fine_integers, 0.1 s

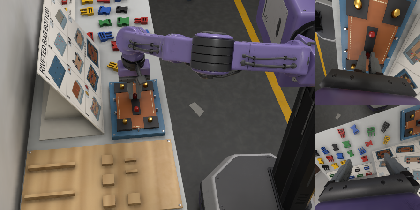R 597 -266 1104, 0 0 -100, 0 100 0, 94. L 534 40 892, 0 0 -100, 100 7 0, 14. Base. Camera 510 1043 1848, -3 -70 -71, -100 4 1
59698,-26577,110415,0,31412,3,9400,53393,4049,89220,21403,22986,21,1380,0,0,0

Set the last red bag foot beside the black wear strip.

59749,-26560,110383,-1,31421,1,9400,53412,4095,89105,21404,22998,1,2880,2,-1,2
